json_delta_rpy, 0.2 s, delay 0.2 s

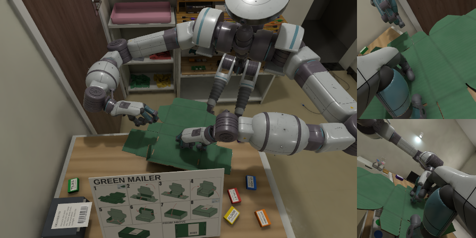R 651 -257 83, -8 55 -83, -14 82 56, 27, tips 24 26 133, 25 91 135, 8 55 93. L 646 -54 11, -1 0 -100, -22 98 0, 22, tips 24 -28 131, 26 -87 132, 8 -54 91. Base. Camera 1091 73 818, -56 -24 -79, -40 91 1

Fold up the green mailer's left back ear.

{"right": {"position": {"x": -3.4, "y": -2.0, "z": -6.5}, "rotation": {"roll": -0.2, "pitch": -0.2, "yaw": 0.1}}, "left": {"grip": 0.22}}
